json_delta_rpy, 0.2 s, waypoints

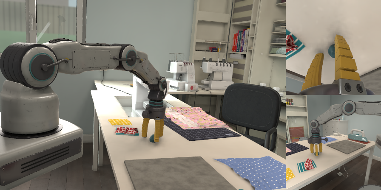R 637 -54 15, 0 0 -100, 25 -97 0, 61. Camera -347 -562 412, 85 50 -18, 51 -86 6

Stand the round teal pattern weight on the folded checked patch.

{"arm": {"position": {"x": 0.3, "y": -0.2, "z": -8.5}, "rotation": {"roll": 0.0, "pitch": -0.1, "yaw": 0.0}, "grip": 0.60}}
